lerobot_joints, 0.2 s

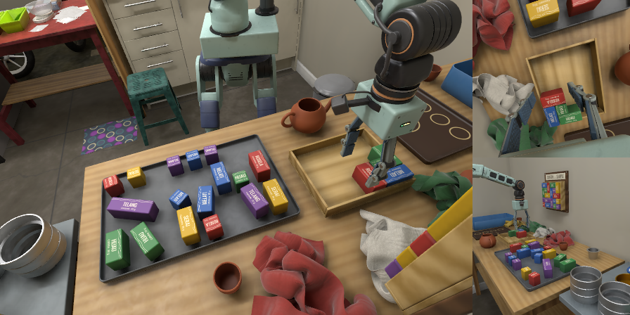R joints -31 58 -11 54 10 69 93, 623 293 901, 0 0 -100, -95 -32 0, 80. Torso joints 335. Camera 982 67 1352, -65 -7 -75, -2 100 -8
{"j1.pos": -31.2, "j2.pos": 57.9, "j3.pos": -10.8, "j4.pos": 53.5, "j5.pos": 9.6, "j6.pos": 69.3, "j7.pos": 93.2, "grip.pos": 58, "t1.pos": 335.4}

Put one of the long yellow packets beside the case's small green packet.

{"j1.pos": -27.2, "j2.pos": 55.4, "j3.pos": -10.7, "j4.pos": 57.6, "j5.pos": 9.6, "j6.pos": 68.2, "j7.pos": 88.1, "grip.pos": 58, "t1.pos": 335.4}
